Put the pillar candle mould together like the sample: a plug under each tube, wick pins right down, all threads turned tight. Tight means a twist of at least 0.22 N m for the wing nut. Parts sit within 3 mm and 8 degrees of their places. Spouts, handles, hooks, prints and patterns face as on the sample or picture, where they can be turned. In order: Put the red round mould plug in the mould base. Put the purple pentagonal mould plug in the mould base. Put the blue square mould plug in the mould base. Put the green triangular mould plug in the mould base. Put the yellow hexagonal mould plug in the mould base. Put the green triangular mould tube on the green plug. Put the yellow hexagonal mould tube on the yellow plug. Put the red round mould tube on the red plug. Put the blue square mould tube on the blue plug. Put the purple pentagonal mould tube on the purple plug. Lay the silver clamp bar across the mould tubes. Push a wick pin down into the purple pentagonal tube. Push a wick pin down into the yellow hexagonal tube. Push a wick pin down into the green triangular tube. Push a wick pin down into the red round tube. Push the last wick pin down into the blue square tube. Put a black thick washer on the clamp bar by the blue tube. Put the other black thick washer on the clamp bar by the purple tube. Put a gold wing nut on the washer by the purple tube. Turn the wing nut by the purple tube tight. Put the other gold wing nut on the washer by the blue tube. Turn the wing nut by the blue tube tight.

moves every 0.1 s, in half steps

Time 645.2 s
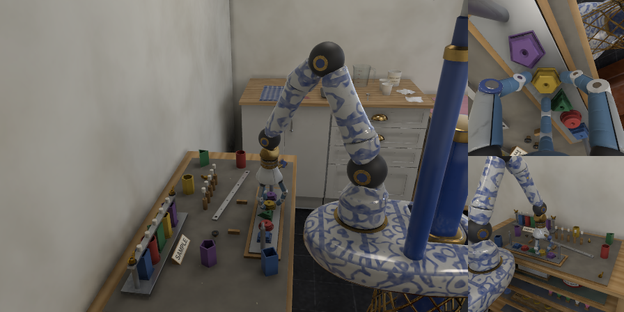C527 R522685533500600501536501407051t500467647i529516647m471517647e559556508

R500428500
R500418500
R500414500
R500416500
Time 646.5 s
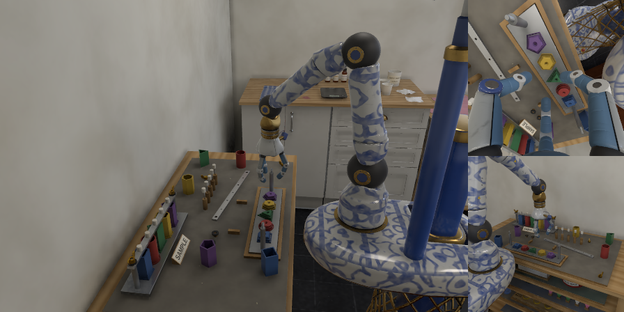C527 R523659534500600501536501407051t500467647i529516647m471517647e578549497

B499478501
B499470501
B499462501
B499456501
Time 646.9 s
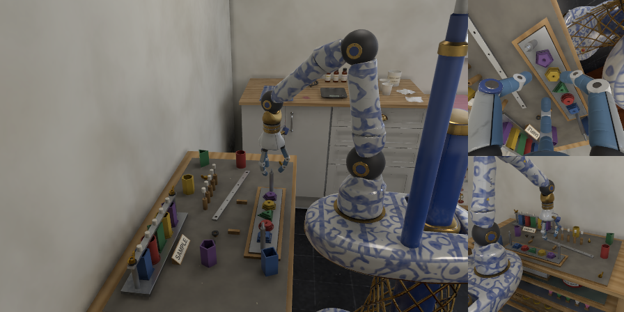C527 R525660547500600501536501407051t500467647i529516647m471517647e580549508

B499451501
B499448501
B499446501
B499445501
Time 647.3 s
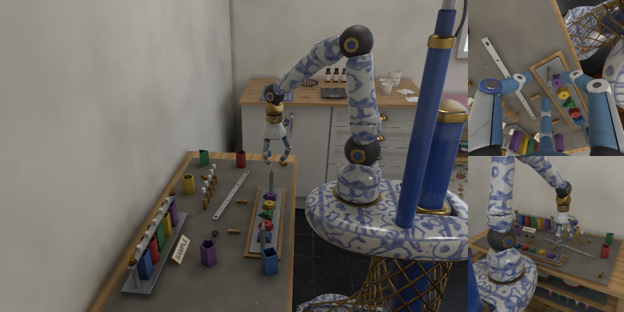C527 R530660569500600501536501407051t500467647i529516647m471517647e585549529

B499446501
B499449501
R499498498 B499453502
B499459501
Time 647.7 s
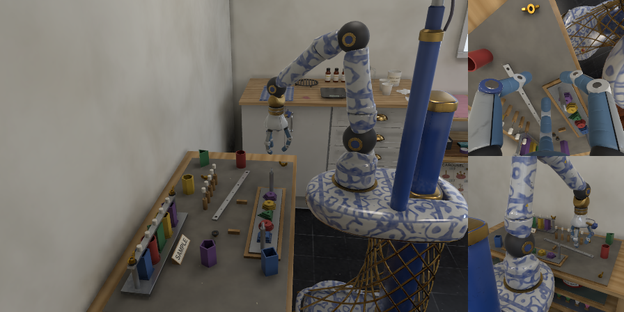C527 R534659589500600501537501407051t500467647i529516647m471517647e589549551

B499466501
B500474500
B500482501
B500491500
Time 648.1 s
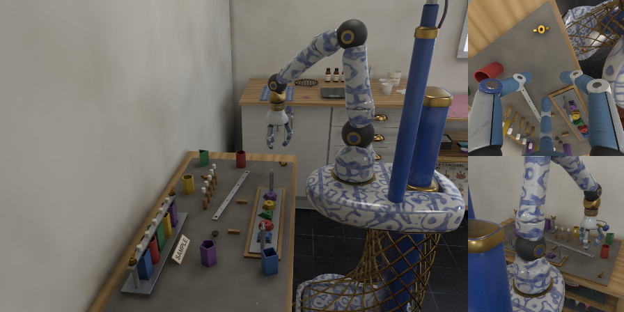C527 R535659599500600501537501407051t500467647i529516647m471517647e591549562

hold
hold
hold
hold
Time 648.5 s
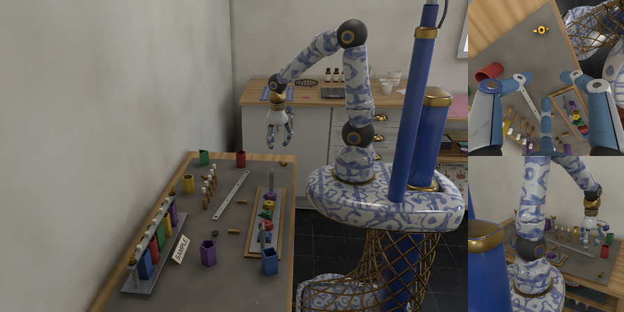C527 R535659599500600501537501407051t500467647i529516647m471517647e591549563

R478502507500506500500t500504500i496498500m504498500
R455506515501512502500t500504499i495497498m506497498
R430510524499520503500t500514496i482490493m518489493
R416512528499524503500t500501500i499499500m502499500
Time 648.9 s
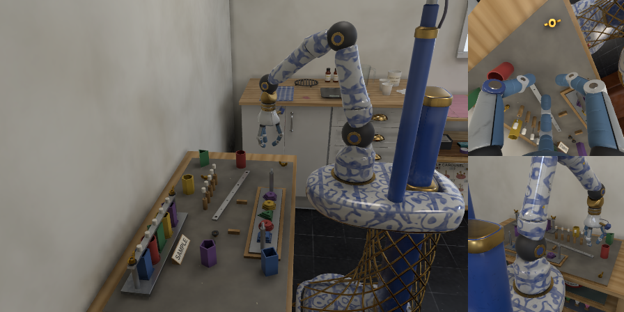C527 R525661602499600501526501404029t500476644i519511643m481511644e584550566

R406512531499528503500t500509497i489494496m512493496
R402512532500528504500t500495502i507504503m493504503
R402512532500528504500
R402512532500528504500
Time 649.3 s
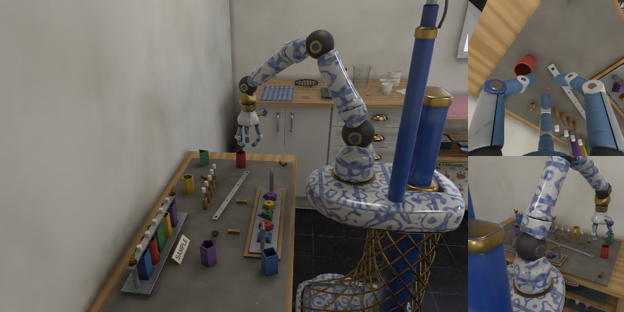C527 R507663608498600501509501400034t500473646i521512645m479512646e568557574

R402514532500528504500t500498501
R403514534500528504500
R403512534500528504500
R400512533500530504500
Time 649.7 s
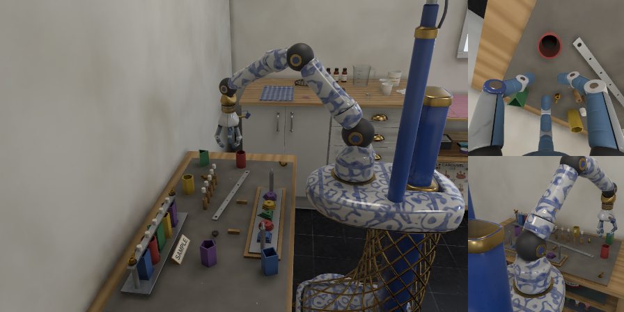C527 R483666616497600501486501401041t500471647i525514646m475514646e553568579

R400512533500530504500
R402512532500528504500
R406512531500526504500
R412512530502526506500
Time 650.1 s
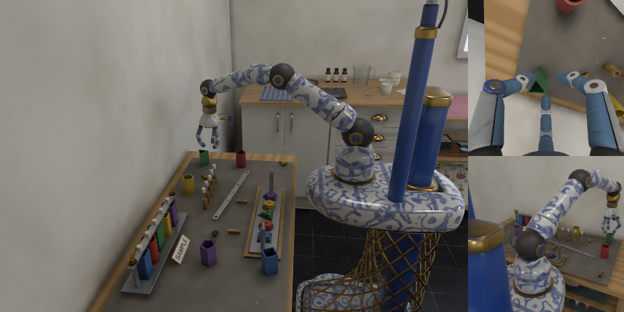C527 R463669622496600502466500406041t500471647i525514646m475514646e538586584

R430510524500520504500
R453506516500514504500
R476502511
hold
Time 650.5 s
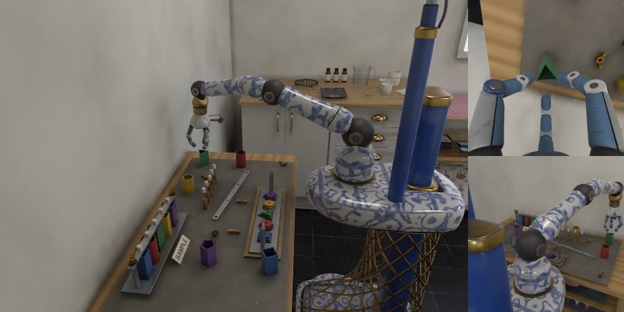C527 R454670625494600502458500409041t500471647i525514646m475514646e531602588

hold
hold
R502508499500494500500
R504520500500488500500
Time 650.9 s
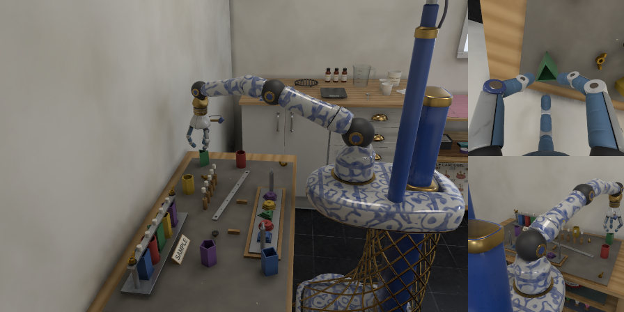C527 R454671625494600502461500408041t500471647i525514646m475514646e531602588

R504534500501486497500
R504540500502490499500
R502538499500494500500
R502528499
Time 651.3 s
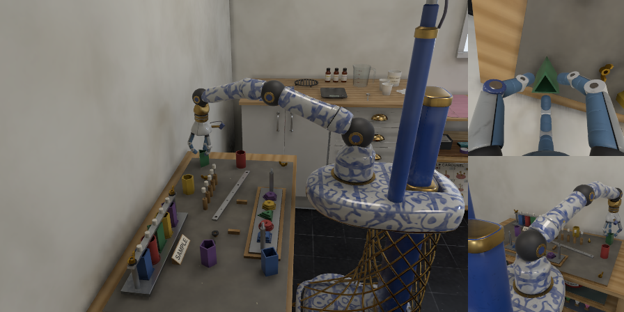C527 R455678625494600502467500406041t500471647i525514646m475514646e531603588

R501514502
hold
R500500500
Rt500505500i496498500m504498500
hold
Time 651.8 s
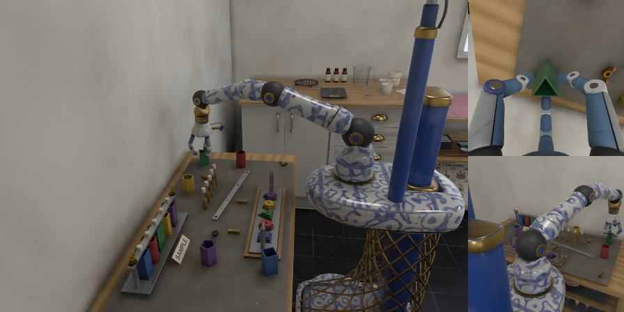C527 R455681625494600502467500406039t500472647i524514646m476514646e531603588

Rt500505500m504498500
Rt500505500i496498500m504498500
Rt500505500m504498500
Rt500505500i496498500m504498500
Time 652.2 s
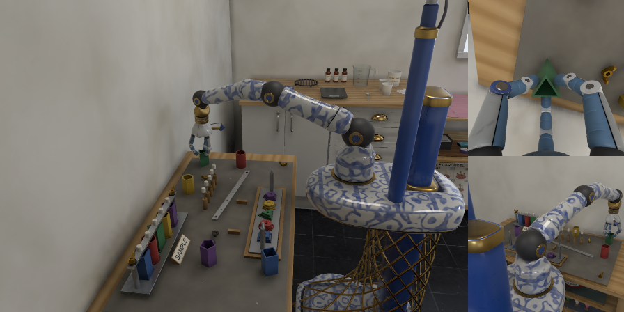C527 R455680625494600502467500406029t500478647i520512646m480512647e531603588

Rt500505500i496498500m504497500
Rt500504498i496498498m504497498
Rt500511494i486492493m514491492
Rt500519490i477486486m524486485
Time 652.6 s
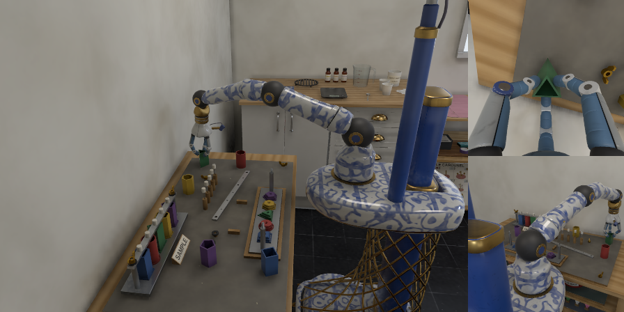C527 R455680625494600502467500406024t500481647i518511646m482510647e531603588

R500486500t500521489i475485484m526485483
R502462499
R506432494
R510410486500498500500
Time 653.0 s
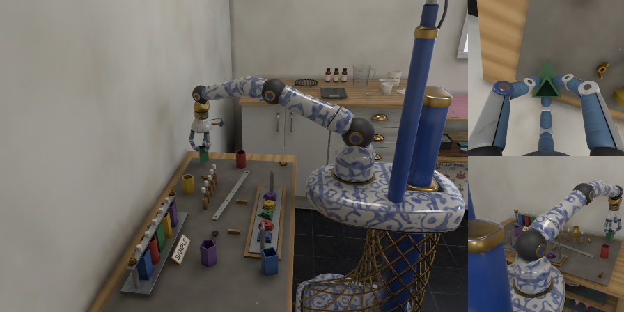C527 R455675625494600502467500406022t500483646i517510646m483510646e532600588

R520404468500494500500
R532414449500490500500
R545434429499488498500e545404448
R552460414499484498500
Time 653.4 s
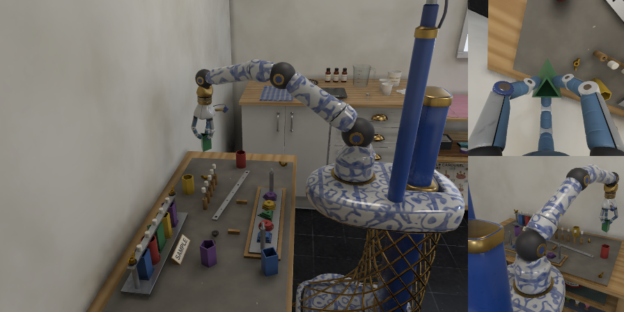C527 R462655615493600502473500404022t500483646i517510646m483510646e539582580

R557482407499482498500
R559494403501482497500
R559500403499482498500
R556502402499482498500
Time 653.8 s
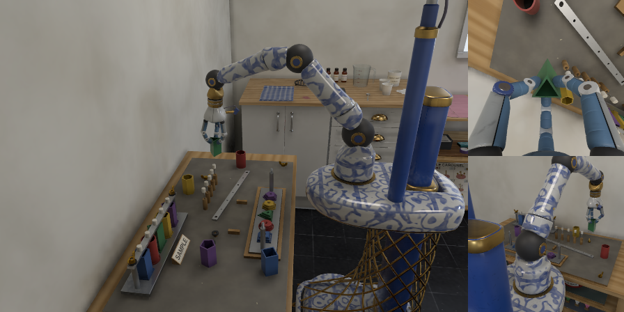C527 R474653595493600501486500401022t500483646i517510646m483510646e552566569

R557500404499482498500
R557500404499482498500
R558500401499482498500
R557500404499482498500
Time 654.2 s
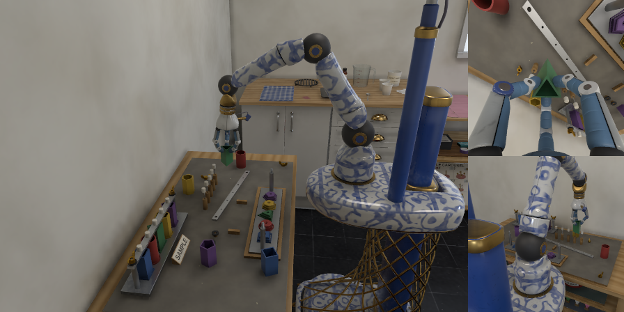C527 R486654574493600501499500400022t500483646i517510646m483510646e564557561

R556502405499482498500
R557502404499482498500
R556500402499482498500
R557500404499482498500
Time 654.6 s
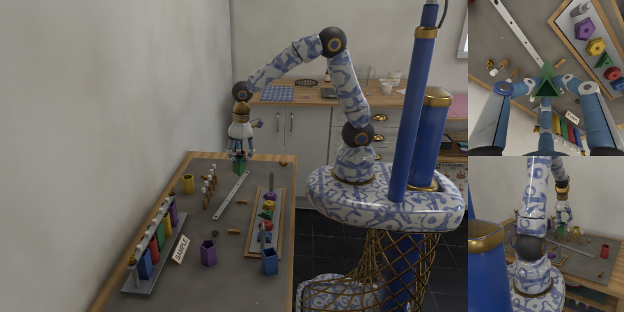C527 R499654554493600500512501401022t500483646i517510646m483510646e575552556

R556500405499482498500
R556500402499482498500
R556504402499482498500
R556510405497482499500
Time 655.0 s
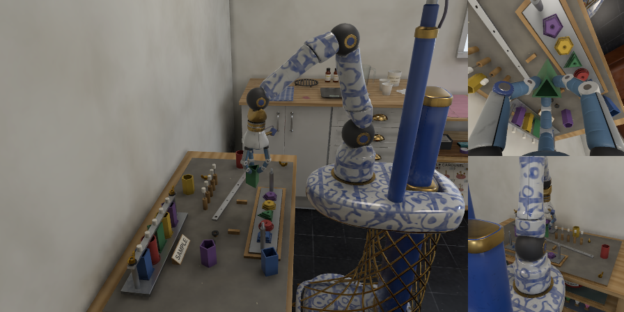C527 R511654533494600499525501403022t500483646i517510646m483510646e583550552

R550528416497484499500
R540554432500486500500
R526566455500492500500
R512560478497496499500
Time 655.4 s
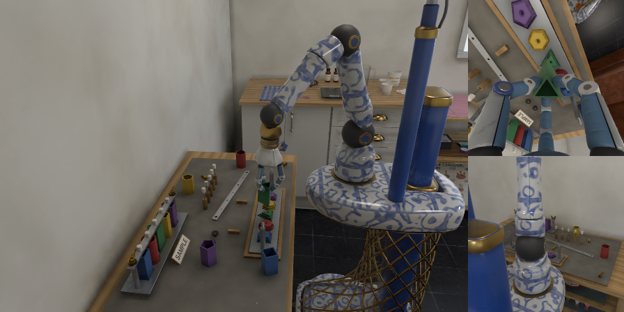C527 R520664519494600499534501406022t500483646i517510646m483510646e581551548

R504538495
R501516502
hold
hold
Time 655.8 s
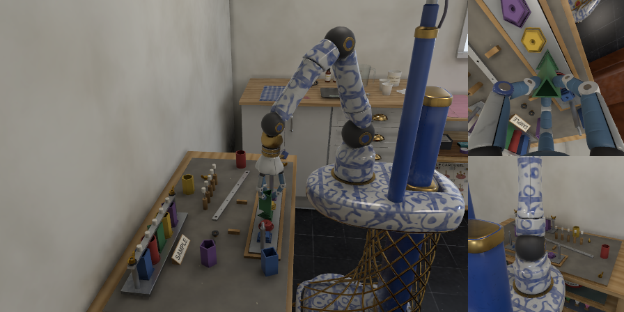C527 R520669518494600498535500406022t500483646i517510646m483510646e577552548

hold
R499510503501500497500
R500520504502500496500
R500520504
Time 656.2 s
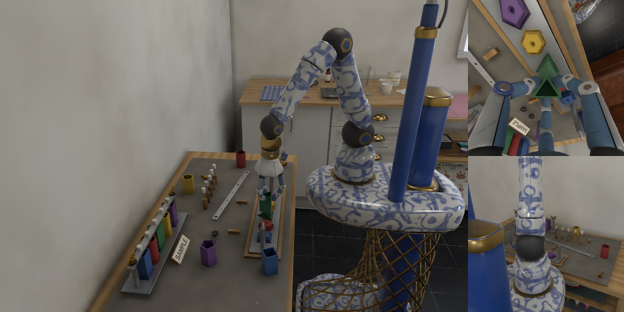C527 R520671519495600498535500406022t500483646i517510646m483510646e575552547

R501516502
R500514500
R500514500
R500516500
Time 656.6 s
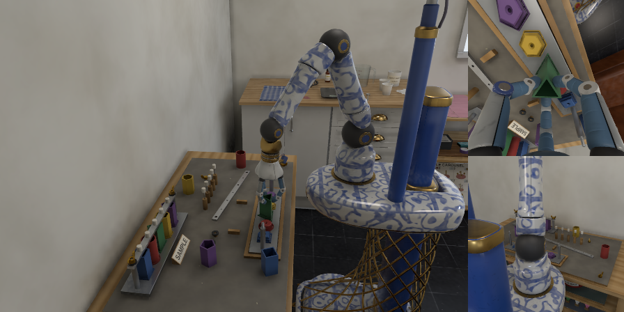C527 R520675519495600499535500406022t500482646i517510646m483510646e573553547

R500518500499500498500
Rt500519490i476485484m525487484
Rt500520489m524486484
R500514500
hold
R500512500t500523487i472483481m528483481
R500506500t500527483i467480475m533480474
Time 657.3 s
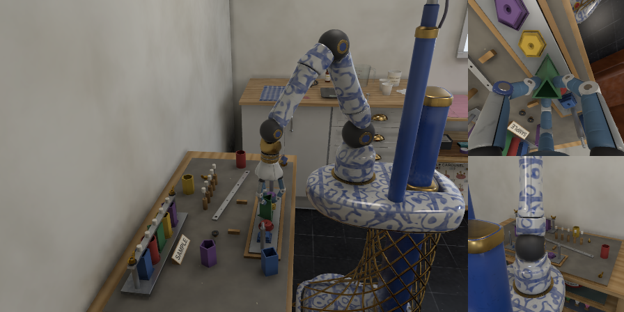C527 R520675519496600498535500406021t500483645i517510645m483510645e573554547

R500500500t500522488i474484482m527484482
R500498500t500508497i490494496m510494496
Rt500499500i501500500m499500500
Rt500499500i501500500m499501500
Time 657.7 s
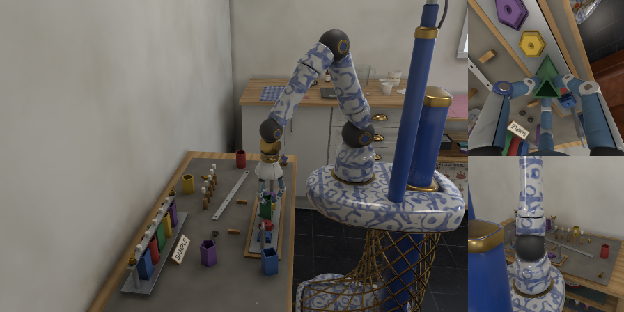C527 R520675519496600498535500406025t500481646i518511646m482511646e573553547

Rt500498499i501501499m499501499
Rt500498499i501501499m499501499
Ri502501500m498501500
Rt500499500
R500496500t500498500
R497476502t500497501
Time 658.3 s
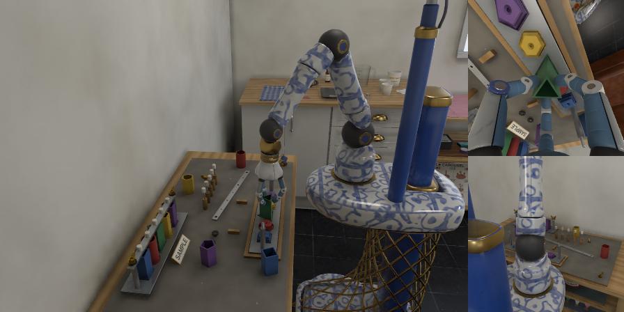C527 R520674519496600498535500406030t500479645i520512646m480512646e573553547

R490456506t500494501i503501501m497502501
R464456525t500489501i508504501m492504501
R431466544503500501500t500489501i509505501m490505501
R412482556503498501500
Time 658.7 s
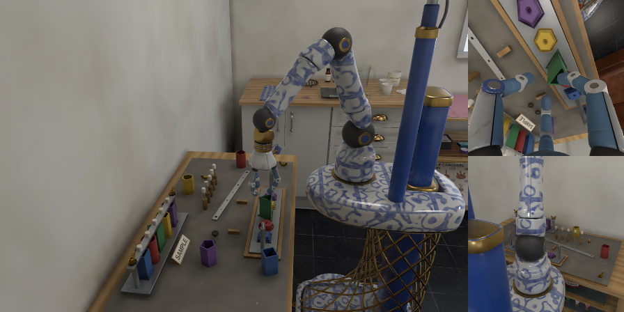C527 R513666524496600499535500406046t500468647i527515647m474515647e574553549

R407492559i504502500
R407496559
R406496560501500502500t500499500e444528509
R407496559502498503500
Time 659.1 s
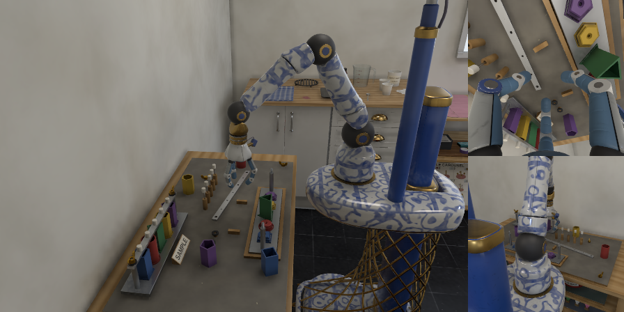C527 R493665536496600499536500407054t500465647i530517647m469518647e562558552

R407496559
R407496559
R406496560
R407496559502498503500
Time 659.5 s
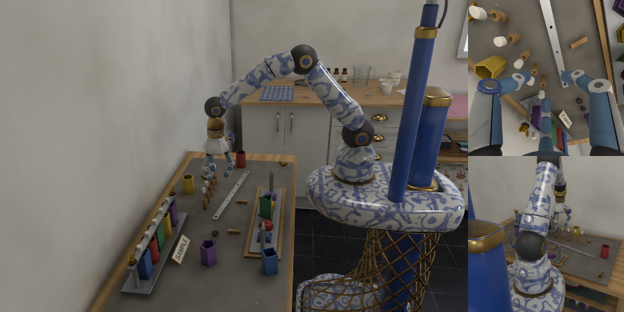C527 R473664548496600499537501407055t500464647i530518647m469518647e549567556

R407496559
R407496559
R406498558502500503500
R410506555
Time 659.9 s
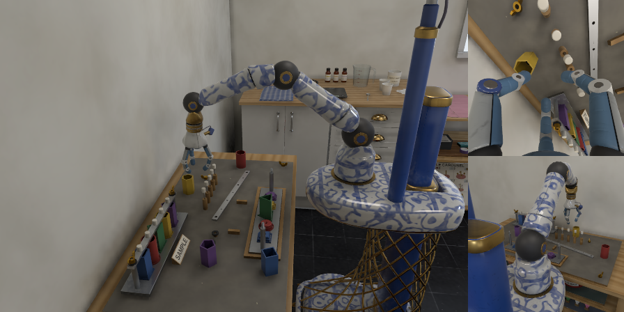C527 R453663561495600500538502408055t500464647i530518647m469518647e536581561

R420518549
R449532532501500502500
R476538515
R494524502
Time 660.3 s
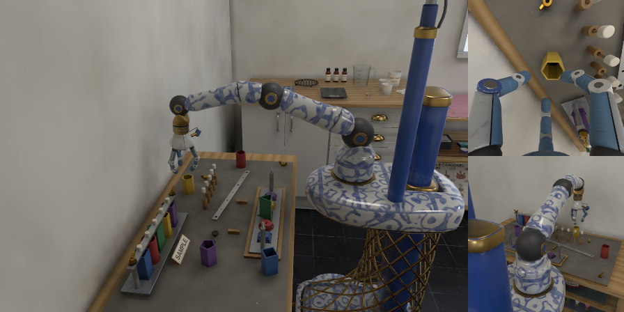C527 R442669568495600501538503408055t500464647i530518647m469518647e526598564

hold
R500502500
R500500500
R502500499500498500500
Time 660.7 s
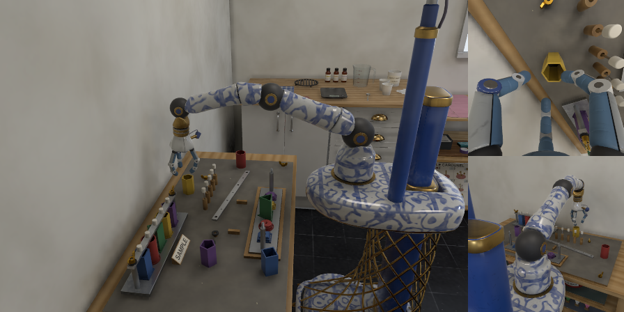C527 R441670568494600501538503408055t500464647i530518647m469518647e526598564

R511508498500496496500
R519520500499496491500
R517534501498496489500
R512542500499496491500
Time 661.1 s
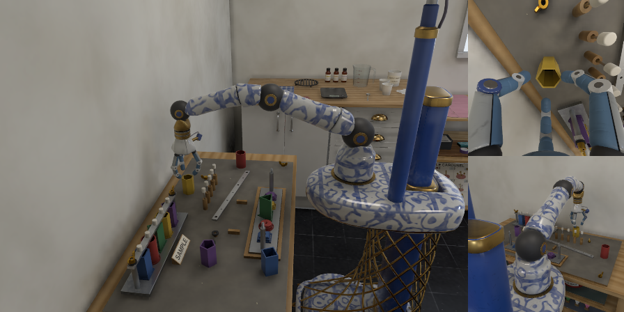C527 R444674568499600500541500409055t500464647i530518647m469518647e525600564

R507536500
R504526500
R500512500
R500504500
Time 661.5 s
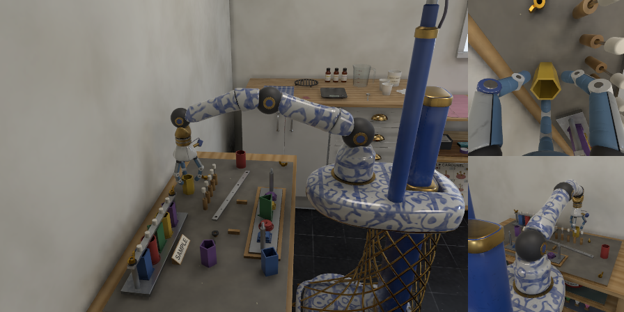C527 R445680568501600500542500409055t500464647i530518647m469518647e525602564

hold
Rt500503500i498499500m503498500
Rt500506500i496498500m505497500
hold
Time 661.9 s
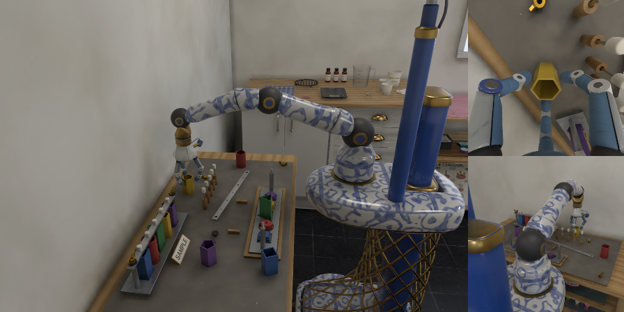C527 R445680568501600500542500409050t500467647i529517647m472516647e525602564

Rt500506500i496497500m505497500
Rt500506500i496497500m505497500
Rt500506500i496497500m505497500
Rt500501500i496498500m501500500
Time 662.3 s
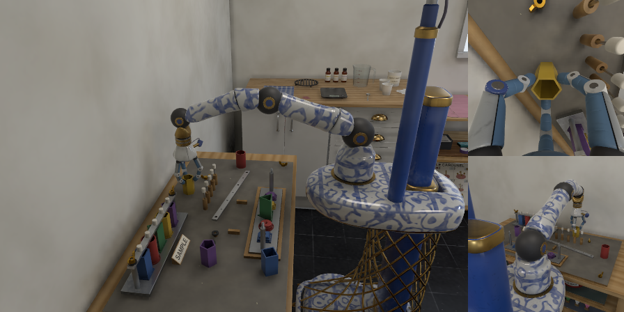C527 R445680568501600500542500409039t500473647i525514647m476514647e525602564

Rt500505498i494497498m507496497
Rt500514494i484491492m517490491
Rt500517492i480489490m521487489
R500496500t500516493m520488490
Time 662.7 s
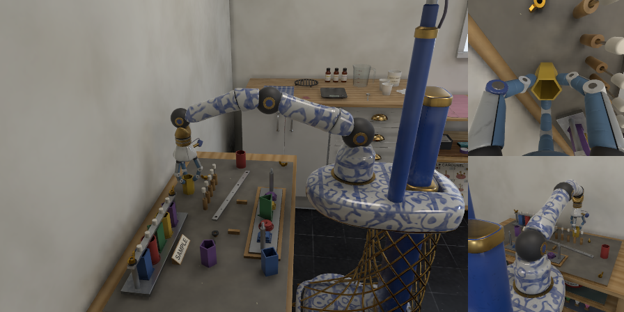C527 R445680568501600500542500409036t500475646i523513646m477513646e525602564

R500476500
R502450499i482489491
R510424496
R521408492
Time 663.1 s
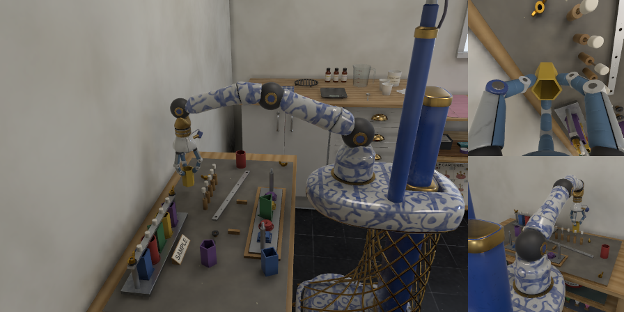C527 R446671568501600500542500409036t500475646i523513646m477514646e526598564

R540408481500502500500
R560422471t500516493i480489490m520487489
R581446463t500518492i478487488m523485488
R593470460499502498500t500520491i475486487m525484486
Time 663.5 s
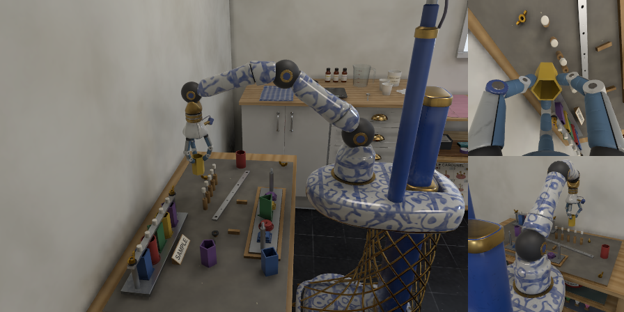C527 R460654561500600500541500409036t500475646i523513646m477513646e538578562

R598488456t500521490i474485485m527484484
R600496455499502498500m527484485
R600502453499502498500i475485486
R600502453499504498500
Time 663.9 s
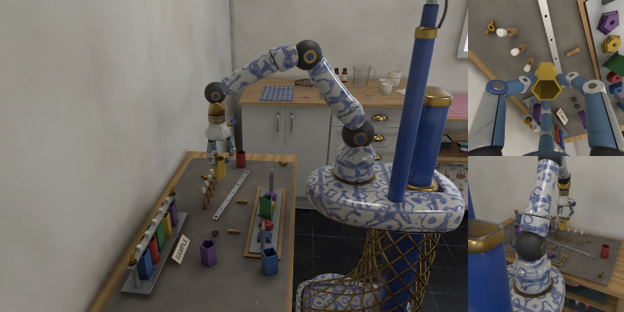C527 R481653552500600500539500408036t500475646i523513646m478513646e555563559

R600502453
R601502454
R601502454501502497500
R599504454
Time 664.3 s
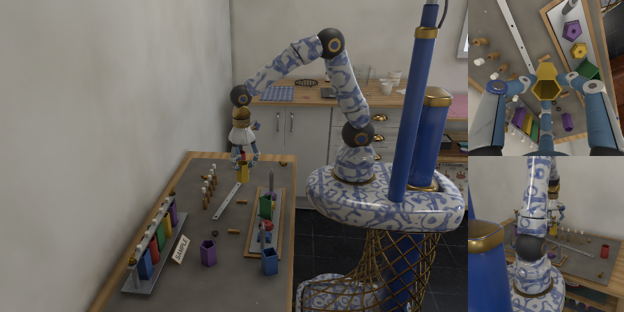C527 R502654542500600500537500407036t500475646i523513646m478513646e572554555

R597510455499502498500
R594520457499504498500
R576544463
R555564474
